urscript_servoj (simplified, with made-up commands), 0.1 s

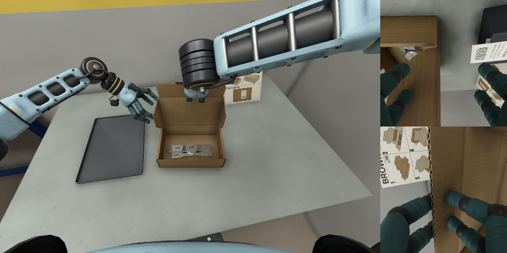R joints 134 15 -120 111 -101 63 98, 521 -16 1135, 69 0 -73, -73 0 -69, 0, tips 19 -5 131, 19 11 127, -19 11 131, -19 -6 130. L joints 77 51 -80 84 -63 68 24, 541 152 1014, 2 -65 -76, 100 0 3, 79, tips 19 48 131, 19 -47 131, -19 -48 131, -19 48 131. Torso joints 742. Base. Head 0 52. Camera 128 1 1435, 61 0 -79, 0 -100 0
right: servoj([2.3401, 0.2692, -2.0862, 1.9401, -1.7622, 1.0932, 1.7167])
right: rq_move(255)
right: set_thumb([0.019, -0.005, 0.131])
right: set_index([0.019, 0.011, 0.127])
right: set_middle([-0.019, 0.011, 0.131])
right: set_ring([-0.019, -0.006, 0.130])
left: servoj([1.3438, 0.8890, -1.3886, 1.4609, -1.1015, 1.1887, 0.4243])
left: rq_move(74)
left: set_thumb([0.019, 0.048, 0.131])
left: set_index([0.019, -0.047, 0.131])
left: set_middle([-0.019, -0.048, 0.131])
left: set_ring([-0.019, 0.048, 0.131])
set_torso([0.742])
set_base([0.000, 0.000, 0.0000])
set_head([-0.0011, 0.9088])

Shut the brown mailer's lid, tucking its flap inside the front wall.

right: servoj([2.3786, 0.1997, -2.1577, 2.1121, -2.0853, 1.1620, 2.0778])
right: set_thumb([0.019, 0.011, 0.122])
right: set_index([0.019, -0.001, 0.122])
right: set_middle([-0.019, -0.015, 0.117])
right: set_ring([-0.019, 0.014, 0.118])
left: servoj([1.3386, 0.9084, -1.3884, 1.5087, -1.1214, 1.1492, 0.4323])
left: rq_move(73)
left: set_thumb([0.019, 0.048, 0.130])
left: set_index([0.019, -0.048, 0.131])
left: set_ring([-0.019, 0.049, 0.131])
set_base([0.000, 0.000, -0.0001])
